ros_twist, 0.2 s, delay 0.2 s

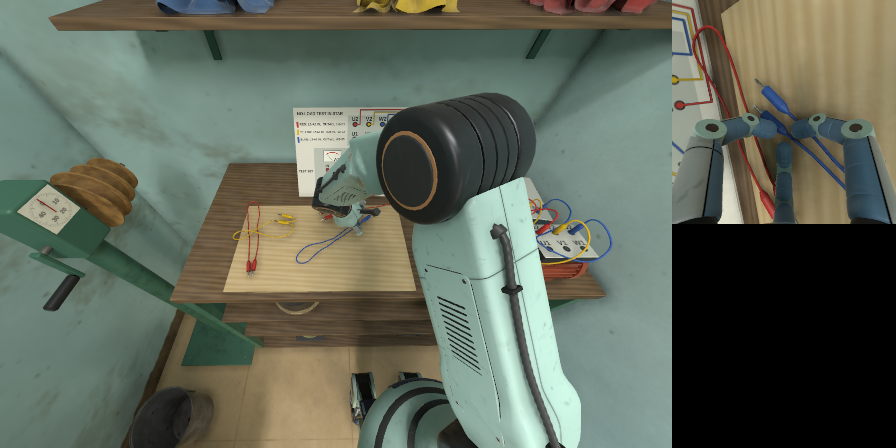R 521 138 918, 38 -34 -86, -63 58 -51, 19, tips 0 -17 133, 15 9 133, -15 9 132. Base. Camera 46 209 1521, 60 -1 -80, -1 -100 0

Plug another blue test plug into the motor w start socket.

twist: {linear: {x: 0.036, y: -0.034, z: 0.002}, angular: {x: 0.00, y: 0.00, z: 0.00}}
gripper: {position: 0.019}
thumb: {thumb_x: 0.000, thumb_y: 0.000, thumb_z: 0.000}
index: {index_x: 0.000, index_y: 0.000, index_z: 0.000}
middle: {middle_x: 0.000, middle_y: 0.000, middle_z: 0.000}
cmd_vel: {linear: {x: 0.000, y: 0.000}, angular: {z: 0.00}}
